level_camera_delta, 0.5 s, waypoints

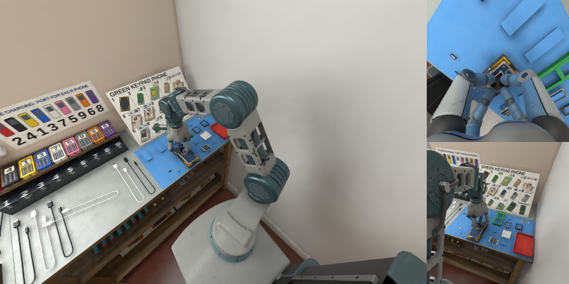R -159 615 494, 0 100 0, 69 0 72, 23, tips 0 -21 157, 20 0 157, 0 20 156, -21 0 156. Base. Camera 667, 0 76 65, 100 0 0

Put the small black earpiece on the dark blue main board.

R483490471505421502491t500502501i499500501m500499501r502500501 B500500500
